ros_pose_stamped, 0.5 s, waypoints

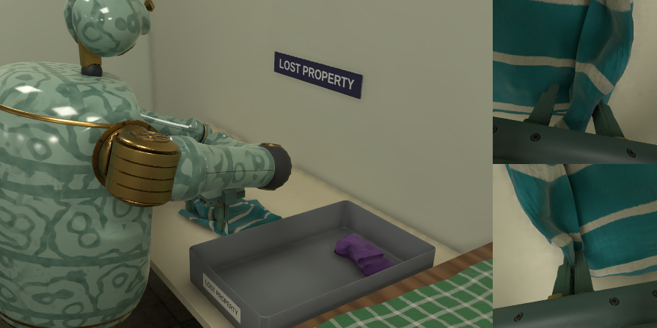R 439 109 26, 1 -1 -100, 100 0 1, 3. L 443 251 23, 1 0 -100, -100 -1 -1, 45. Base. Camera -215 -983 704, 51 77 -37, 84 -55 1
right_pose: {position: {x: 0.4390, y: 0.1094, z: 0.0258}, orientation: {x: 0.707, y: 0.707, z: 0.000, w: 0.004}}
right_gripper: {position: 0.0025}
left_pose: {position: {x: 0.4433, y: 0.2513, z: 0.0226}, orientation: {x: -0.710, y: 0.704, z: -0.003, w: 0.005}}
left_gripper: {position: 0.0454}
base: {forward: 0.0000, left: 0.0000, turn_left: 0.000}

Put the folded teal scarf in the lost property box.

right_pose: {position: {x: 0.4388, y: 0.1092, z: 0.0255}, orientation: {x: 0.711, y: 0.704, z: 0.000, w: 0.004}}
right_gripper: {position: 0.0000}
left_pose: {position: {x: 0.4158, y: 0.2512, z: 0.0187}, orientation: {x: -0.710, y: 0.704, z: -0.015, w: 0.020}}
left_gripper: {position: 0.0733}
base: {forward: -0.0004, left: 0.0001, turn_left: 0.000}
